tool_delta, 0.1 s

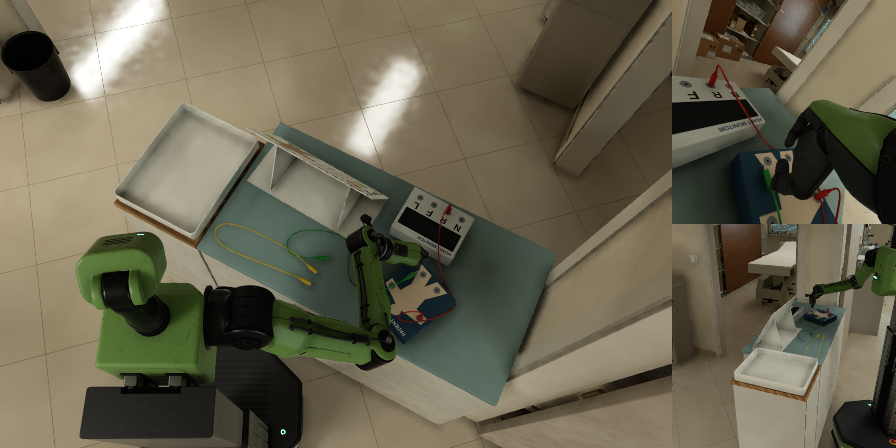R 263 1565 552, 23 97 -2, 97 -23 -3, 10, tips 17 29 106, 18 65 107, 6 43 74, -10 40 66. Base. Camera 2526, 3 92 39, 100 -3 0

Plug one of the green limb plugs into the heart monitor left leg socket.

R487496504500510534501t500500500i500500500m500501499r500500500 B500500500
